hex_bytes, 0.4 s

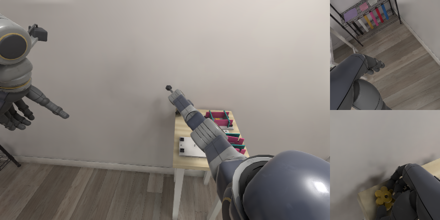R 109 611 762, -17 95 26, 82 -1 57, 21, tips 17 22 107, 17 71 108, 6 44 74, -10 40 66, -21 39 60. L -321 273 317, 22 96 19, 97 -20 -11, 96, tips 15 12 123, 21 -106 124, 4 -106 125, -13 -107 122, -28 -104 102. Base. Camera 609, 0 62 79, 100 0 0

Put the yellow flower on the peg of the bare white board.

8067FB7D2800800800F0C7F78367E88057D17E98008007D88008007D880A8007D9800800800800800800000800800800800800800800800800800800800800800800800800800
